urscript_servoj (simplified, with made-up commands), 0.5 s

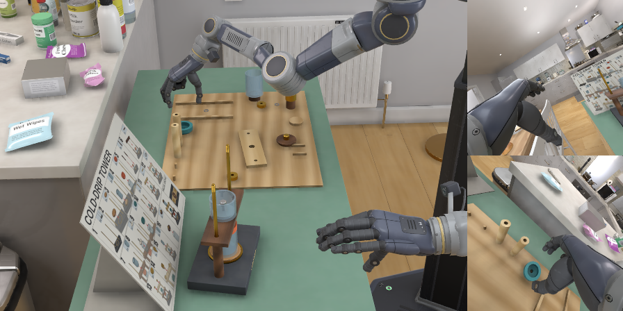R joints 73 61 56 49 -13 -76 -65, 133 -802 119, 0 1 -100, 64 -77 0, 70, tips 15 5 124, 24 89 125, 6 89 125, -10 40 66, -22 39 59. L joints 4 63 -36 38 107 -47 -67, 711 -67 289, 26 -68 -69, -43 56 -71, 96, tips 15 12 123, 21 -106 124, 4 -106 125, -13 -107 122, -28 -104 102. Torso joints 621. Base. Camera 1501 203 1013, -72 -44 -54, -50 86 -3
right: servoj([1.2789, 1.0625, 0.9733, 0.8477, -0.2290, -1.3237, -1.1288])
right: rq_move(70)
right: set_thumb([0.015, 0.005, 0.124])
right: set_index([0.024, 0.089, 0.125])
right: set_middle([0.006, 0.089, 0.125])
right: set_ring([-0.010, 0.040, 0.066])
right: set_little([-0.022, 0.039, 0.059])
left: servoj([0.0770, 1.1012, -0.6244, 0.6662, 1.8626, -0.8164, -1.1754])
left: rq_move(0)
left: set_thumb([0.015, 0.012, 0.123])
left: set_index([0.021, -0.106, 0.124])
left: set_middle([0.004, -0.106, 0.125])
left: set_ring([-0.013, -0.107, 0.122])
left: set_little([-0.028, -0.104, 0.102])
set_torso([0.621])
set_base([0.000, 0.000, 0.0000])

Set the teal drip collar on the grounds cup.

right: servoj([1.4000, 1.0473, 0.9635, 0.5709, -0.2029, -1.1033, -1.1785])
right: set_thumb([0.015, 0.004, 0.124])
right: set_little([-0.021, 0.039, 0.060])
left: servoj([0.0767, 1.1020, -0.6238, 0.6640, 1.8632, -0.8171, -1.1769])
set_base([0.000, 0.000, 0.0003])
